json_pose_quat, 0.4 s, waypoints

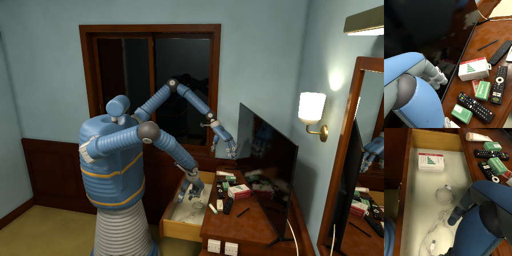R 543 -48 214, -34 -18 -92, 43 84 -32, 52, tips 27 20 198, 26 126 199, 11 70 120, -19 64 107. L 740 361 402, 0 1 -100, -88 47 0, 154, tips 26 17 196, 37 -167 198, 7 -168 200, -22 -169 194. Camera 879 -1448 1195, -20 93 -31, 98 21 1
{"right": {"position": [0.543, -0.048, 0.214], "rotation": [0.145, -0.245, -0.949, 0.134], "gripper": 0.052, "thumb": [0.027, 0.020, 0.198], "index": [0.026, 0.126, 0.199], "middle": [0.011, 0.070, 0.120], "ring": [-0.019, 0.064, 0.107]}, "left": {"position": [0.740, 0.361, 0.402], "rotation": [0.002, -0.513, 0.858, 0.002], "gripper": 0.154, "thumb": [0.026, 0.017, 0.196], "index": [0.037, -0.167, 0.198], "middle": [0.007, -0.168, 0.200], "ring": [-0.022, -0.169, 0.194]}}

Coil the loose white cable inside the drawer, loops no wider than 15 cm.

{"right": {"position": [0.530, -0.048, 0.205], "rotation": [0.166, -0.381, -0.887, 0.203], "gripper": 0.029, "thumb": [0.029, 0.035, 0.181], "index": [0.031, 0.106, 0.178]}, "left": {"rotation": [-0.001, -0.515, 0.857, 0.001]}}
